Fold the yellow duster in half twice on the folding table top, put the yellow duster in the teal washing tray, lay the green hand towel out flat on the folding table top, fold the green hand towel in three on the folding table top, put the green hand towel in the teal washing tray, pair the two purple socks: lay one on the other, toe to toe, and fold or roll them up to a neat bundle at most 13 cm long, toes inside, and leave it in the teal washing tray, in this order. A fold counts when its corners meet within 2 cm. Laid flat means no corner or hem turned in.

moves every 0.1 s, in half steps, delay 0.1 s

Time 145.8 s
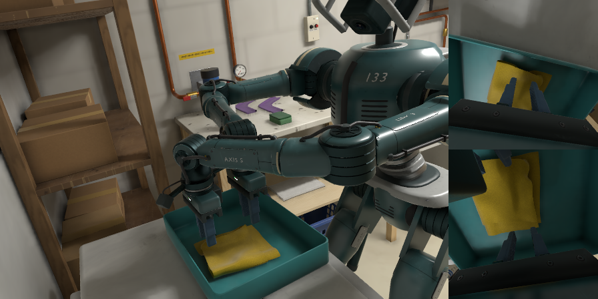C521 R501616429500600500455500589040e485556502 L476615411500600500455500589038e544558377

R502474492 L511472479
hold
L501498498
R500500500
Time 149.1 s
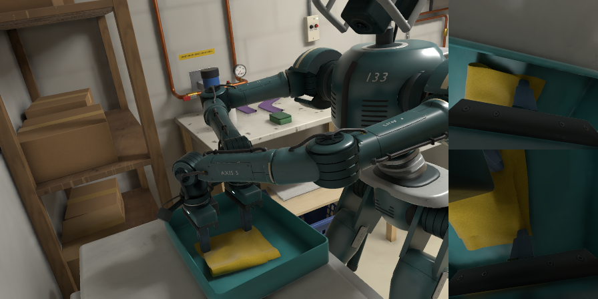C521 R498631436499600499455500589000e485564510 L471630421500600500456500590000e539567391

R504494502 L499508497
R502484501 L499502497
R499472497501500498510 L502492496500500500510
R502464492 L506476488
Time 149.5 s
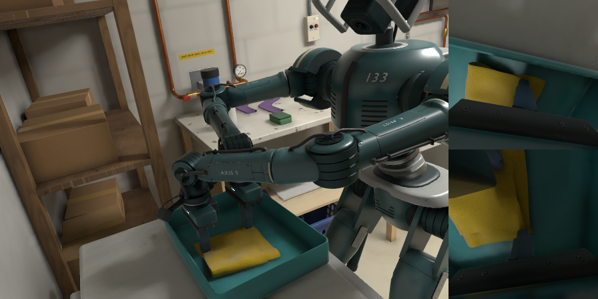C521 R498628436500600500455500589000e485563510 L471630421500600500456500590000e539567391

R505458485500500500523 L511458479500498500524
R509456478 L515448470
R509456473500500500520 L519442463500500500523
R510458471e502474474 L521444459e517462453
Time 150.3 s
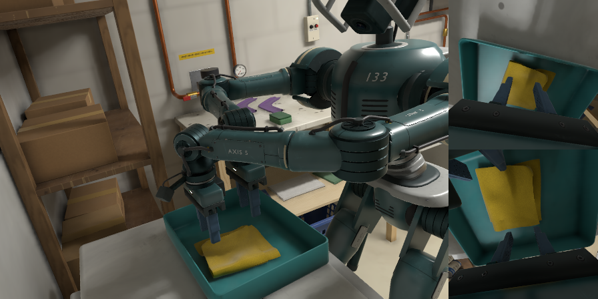C521 R501611428500600500455500589044e485554502 L477610408500600500455500589044e545556375

hold
hold
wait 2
R500498504500496500500 L503498495500496500500
R499494511500492500500 L505494489500492500500
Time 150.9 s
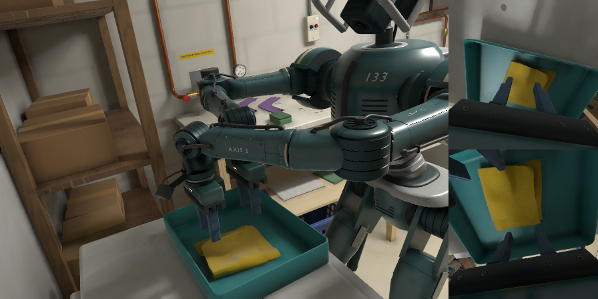C521 R501611427500600500455500589044e486554501 L478609407500600500455500589044e545556374

R497488519498484499500 L510488480500484500500
R498482526498476499500 L514484471500476500500
R498476535500472500500 L517478466500470500500
R496474538502468501500 L520476461500468500500
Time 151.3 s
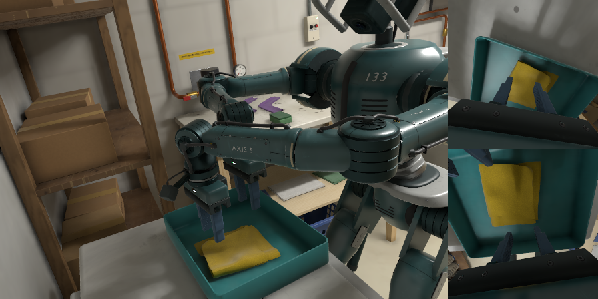C521 R501607432501600499442501582044e485552507 L480606402500600500442500582044e549554369

R498474539500466500500 L521476459500466500500
R498474539500464500500 L521476459500466500500
R497474541500464500500 L520474461500466500500
R497474541500466500500 L520474461500466500500e522482475
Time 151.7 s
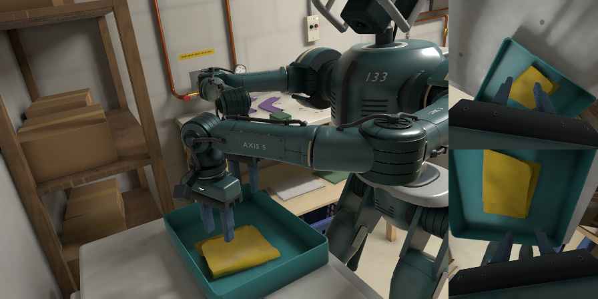C521 R500602441500600500423500564044e485550516 L485601393500600500423500564044e554552362

R495472540500466500500e504484540 L521474459500466500500e524480474
R495474540502466501500 L521474459500464500500
R498474539502466501500 L521474459500464500500
R498474539500466500500 L520478461501466498500
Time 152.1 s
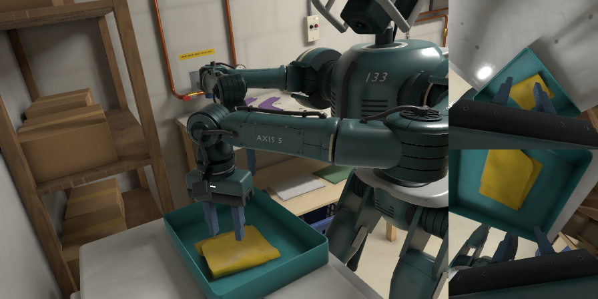C521 R500596449500600500410500544044e486548523 L489596385499600500410499544044e558549357

R497476537500470500500 L518478464501470498500
R498480530500474500500 L515480470500476500500
R498486521500482500500 L511486479500482500500
R498492513500490500500 L506492488500488500500
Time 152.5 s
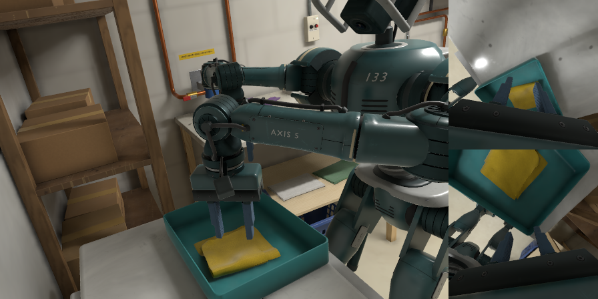C521 R499590457500600499402500520044e487547532 L493590376500600500402500520044e564547352

hold
R499500502500498500500 L501500498
R500500500
hold
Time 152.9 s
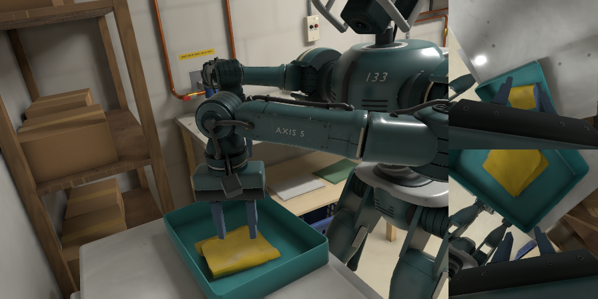C521 R499590459500600499401500516044e488547533 L493590375500600500401500517044e564547352

B499500499
B498501489
B495503472
B492505456
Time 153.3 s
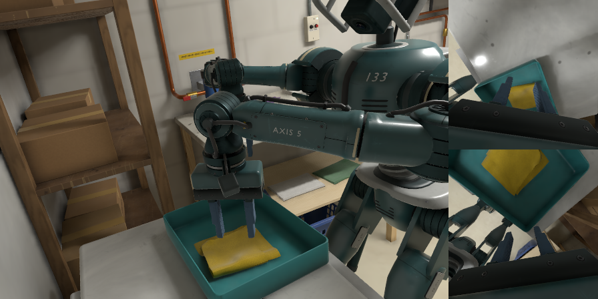C521 R499590461500600499402500519044e489547534 L492590378500600500402500519044e563547353

B491506447
B491506445
B491505451
B494503465
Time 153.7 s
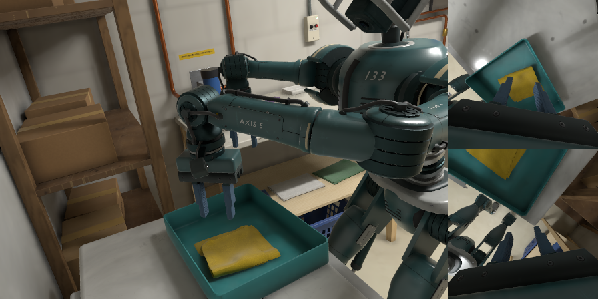C521 R505590478500600499407500536044e509547553 L483590398500600500407500536044e548547361

B497502483
B499500495
B500499494
B499499487
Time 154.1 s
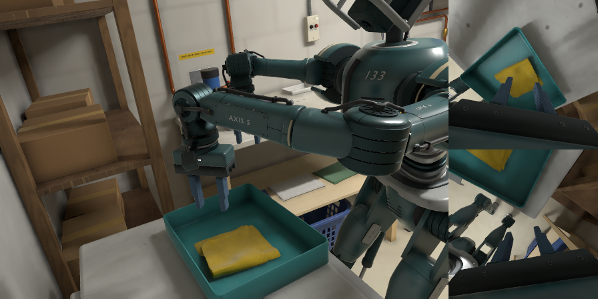C521 R506590482500600499408500539044e513547556 L481590402500600500408500540044e544547363

B498500479
B497499473
B496499467
B495499461
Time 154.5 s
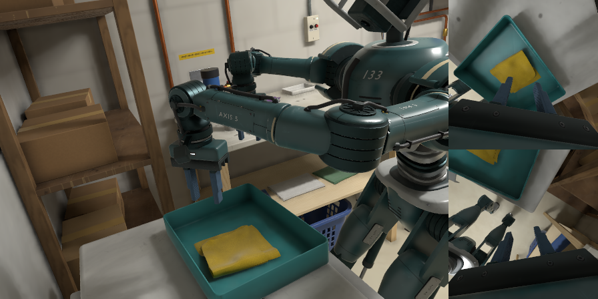C521 R509590490500600499412500547044e521547564 L477590413500600500412500547044e537547369

B495498456
B495498451
B494498445
B493498440
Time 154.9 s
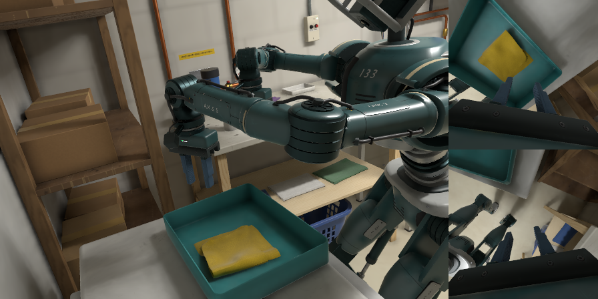C521 R515590504500600499418500558044e534547574 L473590431500600500419500558044e529547378

B492498437
B492498433
B492498429
B492498426
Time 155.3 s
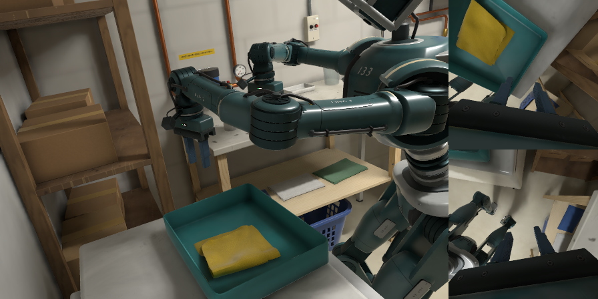C521 R529590525500600499434500575044e567547590 L472590464500600500434500575044e513547402

B492497423
B491497421
B491497420
B490498418
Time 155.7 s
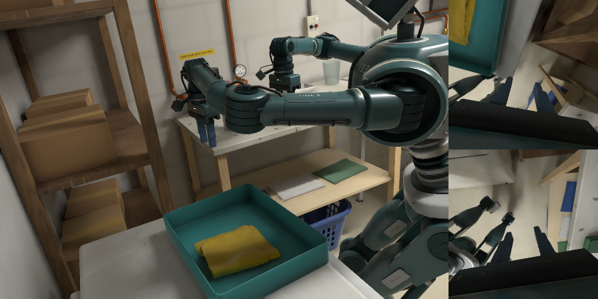C521 R549590544499600499454500589044e602547598 L479590499500600500454500589044e503547428

B490498418
B491497417
B491497417
B491498418
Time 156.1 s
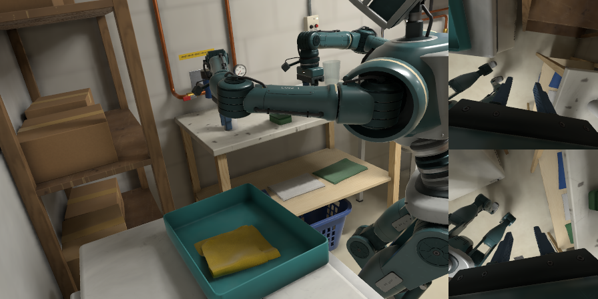C521 R571590557499600500475500597044e630547598 L493590528500600500475500597044e501547450

B491498420
B491497422
B491497424
B492498426
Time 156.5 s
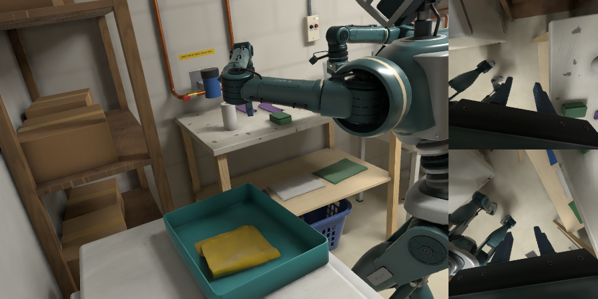C521 R598590564499600500500500600044e665547589 L515590556500600500500500600044e503547479

B492498430
B492498433
B493498437
B494498441
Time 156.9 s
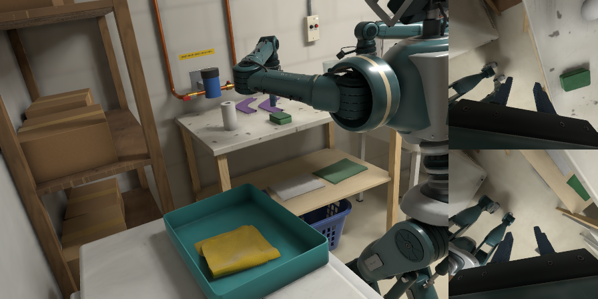C521 R625590565499600500523500597044e700547571 L543590576500600500524500597044e514547507

B494498446
B494498451
B495498457
B496499463
